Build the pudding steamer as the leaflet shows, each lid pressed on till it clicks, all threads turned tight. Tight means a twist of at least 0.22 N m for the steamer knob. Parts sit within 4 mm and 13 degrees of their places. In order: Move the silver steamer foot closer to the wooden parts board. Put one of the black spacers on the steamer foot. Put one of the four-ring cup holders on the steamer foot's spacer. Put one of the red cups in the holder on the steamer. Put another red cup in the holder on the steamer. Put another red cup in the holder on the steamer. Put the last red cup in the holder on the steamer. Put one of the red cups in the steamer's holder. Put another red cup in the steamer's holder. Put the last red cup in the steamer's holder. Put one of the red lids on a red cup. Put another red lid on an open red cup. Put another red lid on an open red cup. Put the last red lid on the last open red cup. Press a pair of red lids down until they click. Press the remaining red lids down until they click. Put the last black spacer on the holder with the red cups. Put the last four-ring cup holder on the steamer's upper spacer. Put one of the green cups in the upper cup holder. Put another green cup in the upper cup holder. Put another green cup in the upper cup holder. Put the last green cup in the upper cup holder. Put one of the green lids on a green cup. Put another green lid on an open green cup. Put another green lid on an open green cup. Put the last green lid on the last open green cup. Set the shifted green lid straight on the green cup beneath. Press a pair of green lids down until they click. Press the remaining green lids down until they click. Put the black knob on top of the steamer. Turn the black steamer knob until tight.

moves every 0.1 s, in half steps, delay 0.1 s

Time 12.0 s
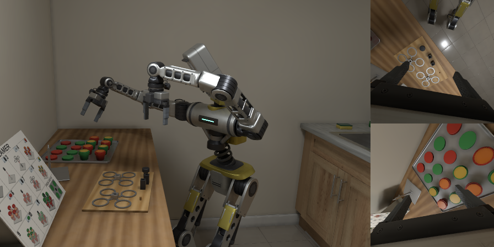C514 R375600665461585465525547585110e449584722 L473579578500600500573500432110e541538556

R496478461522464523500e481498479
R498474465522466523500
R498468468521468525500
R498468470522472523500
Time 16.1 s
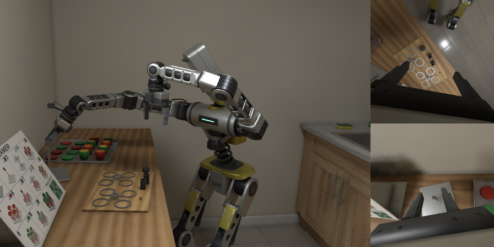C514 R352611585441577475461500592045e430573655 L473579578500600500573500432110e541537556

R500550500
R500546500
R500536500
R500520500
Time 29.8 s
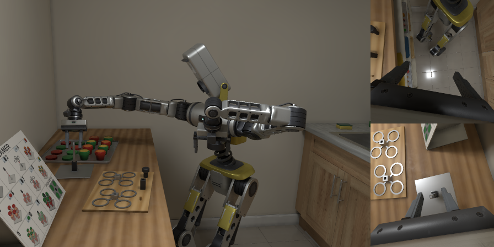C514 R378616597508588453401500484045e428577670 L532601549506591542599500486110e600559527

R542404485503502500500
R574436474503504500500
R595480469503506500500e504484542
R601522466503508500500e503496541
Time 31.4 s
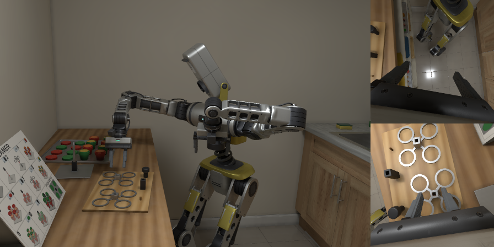C514 R432633578502590457400500496045e429574673 L532601549506591542599500486110e600558527

hold
hold
hold
R497522500
R497546500
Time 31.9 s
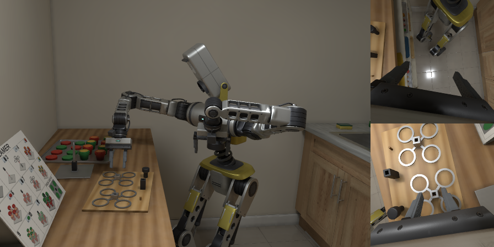C514 R432633578502590457400500496045e429574673 L532601549506591542599500486110e600558527

R499556501e498514493
R499548501
R500528500
hold
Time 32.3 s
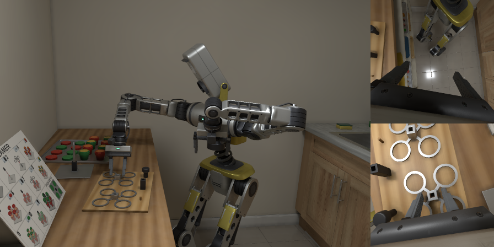C514 R432644578502590457400500496045e428578672 L532601549506591542599500486110e600559527

hold
hold
R500500500500500500460
R500500500500500500460
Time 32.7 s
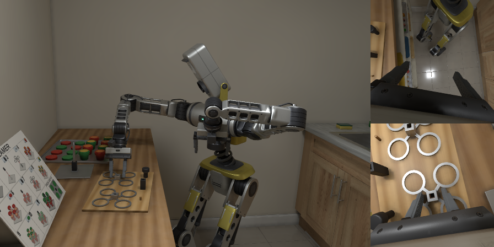C514 R432644578502590457400500496045e428578672 L532601549506591542599500486110e600559527

R500500500500500500460
hold
R499486501
R497460500
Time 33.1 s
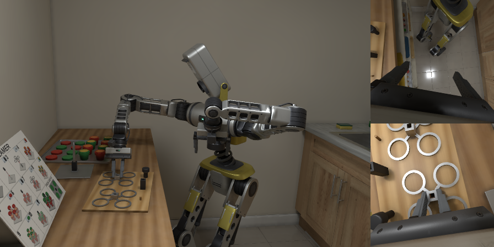C514 R432644578502591458400500496024e428578672 L532601549506591542599500486110e600559527

R492426500
R480400506500498500500
R459392514
R437400523500496500500
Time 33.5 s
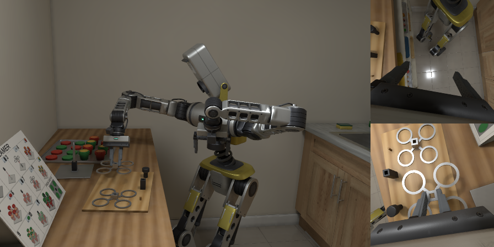C514 R429628579502591458400500495024e429574674 L532601549506591542599500486110e600559527

R419416528500494500500e505480515
R406430533500492500500e505482510
R399438534499492501500
R398440536499494501500
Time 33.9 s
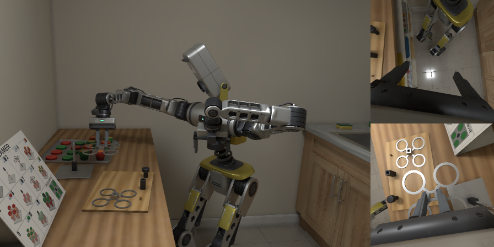C514 R411611586505591458400501491024e430569678 L532601549506591542599500486110e600558527

R398440536500494500500
R399440534500494500500
R402464534500494503500
R408498531500494503500
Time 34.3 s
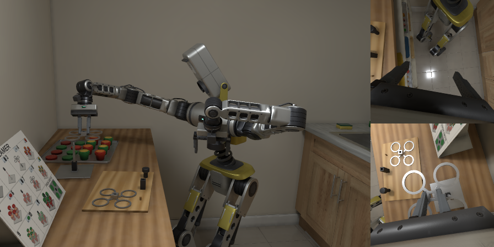C514 R390598594507590458401501486024e430567672 L532601549506591542599500486110e600559527

R430532525
R464550512500498500500
R489544503
R499524501
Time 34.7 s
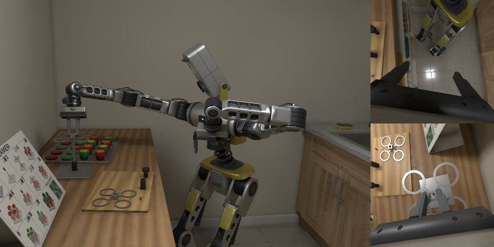C514 R378605598508590458401501483024e430570664 L532601549506591542599500486110e600559527

R500510500
hold
hold
hold
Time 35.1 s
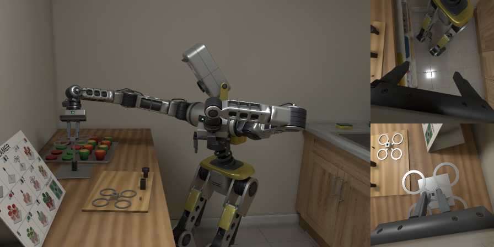C514 R378607598508591458401501483024e429571665 L532601549506591542599500486110e600558527

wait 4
R501502501
R503506500
R500516500
R500524500
R500530500
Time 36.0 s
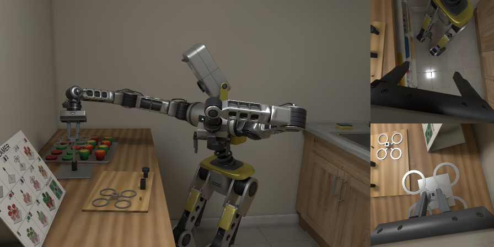C514 R378609598508591458401500483024e429572665 L532601549506591542599500486110e600558527

R500528500
R501516501
hold
hold
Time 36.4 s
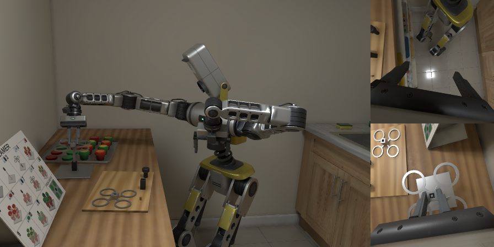C514 R378615598508591458401501483024e429574667 L532601549506591542599500486110e600558527

hold
R500518500
R500538500
R499556501
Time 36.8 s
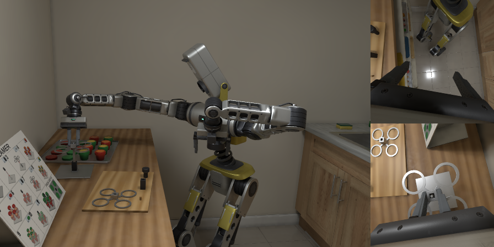C514 R378617598508591458401501483024e428575667 L532601549506591542599500486110e600558527

R500560500
R500556500
R500542500
R499530501
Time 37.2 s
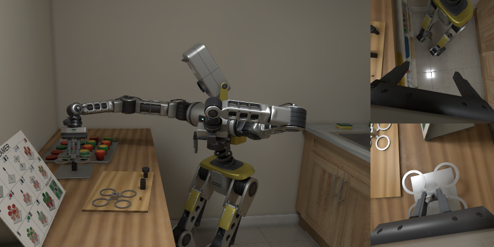C514 R378630598508591458401501483024e428580668 L532601549506591542599500486110e600559527

R499522501
R500512500e501496501
R500504500
hold
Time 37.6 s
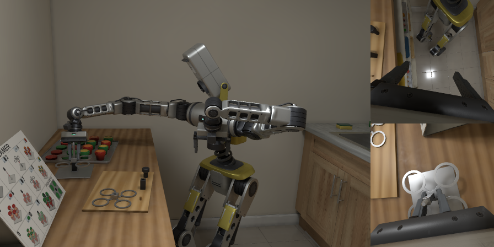C514 R378633598508590458401500483024e428582668 L532601549506591542599500486110e600558527

hold
R500502500500500500540
R500502500500500500540
R500502500500500500536
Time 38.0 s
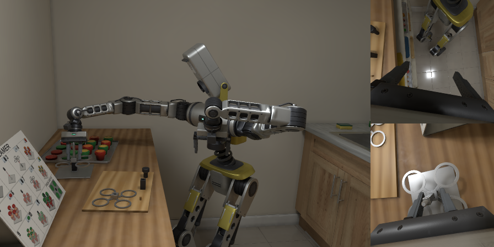C514 R378634598508591458401500483064e428581668 L532601549506591542599500486110e600558527

hold
hold
hold
R502488507
R503470517500502500500
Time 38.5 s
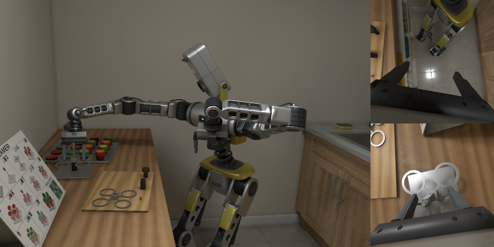C514 R378634598508591458401500483074e428581668 L532601549506591542599500486110e600558527

R508464546499504499500
R515476586497506500500
R521488615497508500500
R522492622496508499500
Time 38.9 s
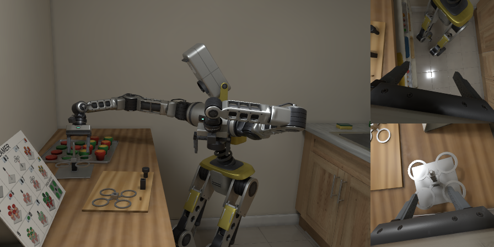C514 R380628611506590457401500487074e429579681 L532601549506591542599500486110e600558527

R522492622496506499500
R524494624497506500500
R524494624497508500500
R524492624496508499500
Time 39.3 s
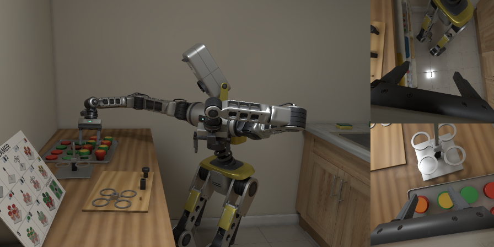C514 R385626637503589454400499492074e437582706 L532601549506591542599500486110e600558527

R522492622496508499500
R522494622497508497500
R522494622499506499500e560524556
R522494620497506500500e558528549
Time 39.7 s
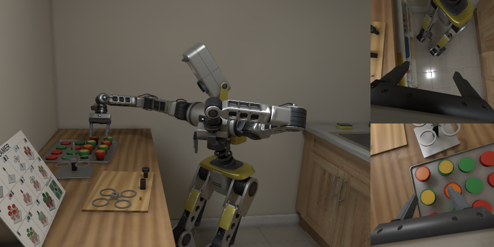C514 R390625664501587451400500498074e450586724 L532601549506591542599500486110e600558527

R517504596497506500500e552524538
R510526559499504499500
R504532525
R500522508
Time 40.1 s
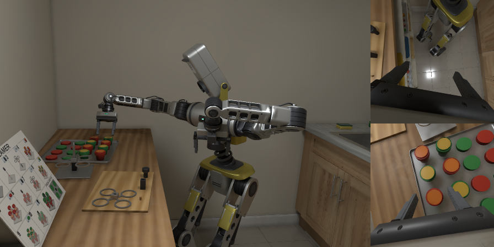C514 R393628681499586450400500502074e461591732 L532601549506591542599500486110e600559527

R501510501
hold
R499502499
hold
